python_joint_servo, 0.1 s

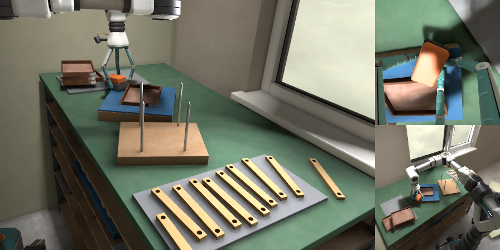R joints 101 84 -107 101 -93 85 -114, 417 -468 858, -7 -6 -100, 66 -75 0, 36, tips 0 -46 198, 13 9 196, -4 11 195. Torso joints 324. Base. Camera -809 -496 1290, 88 -18 -44, -16 -98 8
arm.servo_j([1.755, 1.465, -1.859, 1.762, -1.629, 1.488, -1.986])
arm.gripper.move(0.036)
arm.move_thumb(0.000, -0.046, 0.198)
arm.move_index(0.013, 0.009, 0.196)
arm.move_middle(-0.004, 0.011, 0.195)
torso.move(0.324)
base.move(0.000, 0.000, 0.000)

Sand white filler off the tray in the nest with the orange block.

arm.servo_j([1.748, 1.474, -1.851, 1.832, -1.639, 1.495, -1.953])
arm.gripper.move(0.022)
arm.move_thumb(0.000, -0.003, 0.188)
arm.move_index(0.011, -0.013, 0.191)
arm.move_middle(-0.009, -0.017, 0.191)
